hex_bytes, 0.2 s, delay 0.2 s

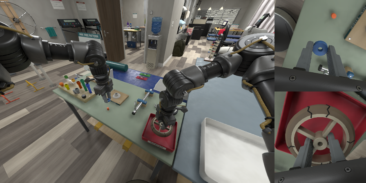R 139 472 283, 0 100 0, 25 0 -97, 29. L -184 395 413, 0 100 0, 30 0 95, 28. Base. Head -3 39. Camera 552, 0 63 78, 100 0 0

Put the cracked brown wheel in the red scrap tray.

7FE803902800800800FEE800800800800800800FFF800800800800800
